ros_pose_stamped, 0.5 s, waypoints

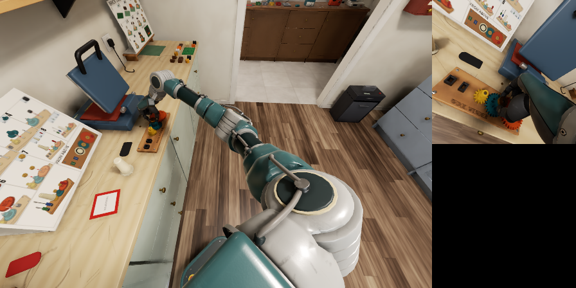R 706 -176 66, -1 0 -100, 74 67 -1, 9, tips 14 29 124, 16 63 125, 6 44 72, -10 40 64, -21 39 57. Base. Camera 111 -52 573, 45 -40 -80, -66 -75 0
pose: {position: {x: 0.7059, y: -0.1760, z: 0.0655}, orientation: {x: -0.407, y: -0.914, z: 0.003, w: 0.002}}
gripper: {position: 0.0094}
thumb: {thumb_x: 0.0145, thumb_y: 0.0291, thumb_z: 0.1238}
index: {index_x: 0.0159, index_y: 0.0635, index_z: 0.1250}
middle: {middle_x: 0.0064, middle_y: 0.0436, middle_z: 0.0719}
ring: {ring_x: -0.0100, ring_y: 0.0404, ring_z: 0.0635}
little: {little_x: -0.0207, little_y: 0.0390, little_z: 0.0573}
base: {forward: 0.0000, left: 0.0000, turn_left: 0.000}

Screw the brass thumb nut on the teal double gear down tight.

pose: {position: {x: 0.7058, y: -0.1766, z: 0.0663}, orientation: {x: -0.792, y: -0.611, z: 0.001, w: 0.005}}
gripper: {position: 0.0000}
thumb: {thumb_x: 0.0170, thumb_y: 0.0446, thumb_z: 0.1196}
index: {index_x: 0.0177, index_y: 0.0475, index_z: 0.1191}
middle: {middle_x: 0.0065, middle_y: 0.0437, middle_z: 0.0661}
ring: {ring_x: -0.0100, ring_y: 0.0404, ring_z: 0.0588}
little: {little_x: -0.0206, little_y: 0.0392, little_z: 0.0538}
